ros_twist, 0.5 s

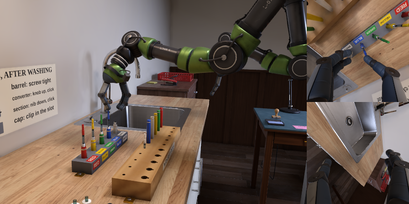R 390 -340 201, 67 -27 -69, 64 -27 72, 126, tips 0 -75 146, 12 74 147, -12 74 147. L 659 164 155, 4 2 -100, 64 77 4, 28, tips 0 23 145, 12 -23 147, -12 -23 147. Base. Camera 260 1032 365, 27 -94 -20, -96 -28 2

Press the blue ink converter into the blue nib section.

right_twist: {linear: {x: 0.000, y: 0.000, z: 0.000}, angular: {x: 0.00, y: 0.00, z: 0.00}}
right_gripper: {position: 0.126}
right_thumb: {thumb_x: 0.000, thumb_y: 0.000, thumb_z: 0.000}
right_index: {index_x: 0.000, index_y: 0.000, index_z: 0.000}
right_middle: {middle_x: 0.000, middle_y: 0.000, middle_z: 0.000}
left_twist: {linear: {x: 0.000, y: 0.000, z: 0.022}, angular: {x: 0.00, y: 0.00, z: 0.00}}
left_gripper: {position: 0.021}
left_thumb: {thumb_x: 0.000, thumb_y: -0.021, thumb_z: -0.004}
left_index: {index_x: 0.000, index_y: 0.010, index_z: 0.000}
left_middle: {middle_x: 0.000, middle_y: 0.009, middle_z: 0.001}
cmd_vel: {linear: {x: 0.000, y: 0.000}, angular: {z: 0.000}}
